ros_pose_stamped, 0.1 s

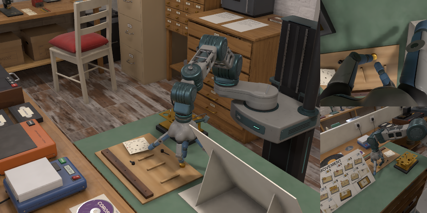R 580 121 874, 0 0 -100, 77 63 0, 12, tips 0 -15 158, 124 0 138, 0 16 158, -124 0 138. Base. Camera 1292 1094 1725, -47 -75 -47, -84 54 -1
pose: {position: {x: 0.5799, y: 0.1206, z: 0.8738}, orientation: {x: 0.427, y: 0.904, z: -0.002, w: 0.000}}
gripper: {position: 0.0118}
thumb: {thumb_x: 0.0000, thumb_y: -0.0152, thumb_z: 0.1577}
index: {index_x: 0.1241, index_y: 0.0000, index_z: 0.1381}
middle: {middle_x: 0.0000, middle_y: 0.0156, middle_z: 0.1575}
ring: {ring_x: -0.1240, ring_y: 0.0000, ring_z: 0.1382}
base: {forward: 0.0000, left: 0.0000, turn_left: 0.000}

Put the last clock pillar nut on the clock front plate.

pose: {position: {x: 0.5802, y: 0.1208, z: 0.8582}, orientation: {x: 0.428, y: 0.904, z: 0.000, w: 0.001}}
gripper: {position: 0.0123}
thumb: {thumb_x: 0.0000, thumb_y: -0.0157, thumb_z: 0.1572}
index: {index_x: 0.1242, index_y: 0.0000, index_z: 0.1383}
middle: {middle_x: 0.0000, middle_y: 0.0165, middle_z: 0.1576}
ring: {ring_x: -0.1241, ring_y: 0.0000, ring_z: 0.1384}
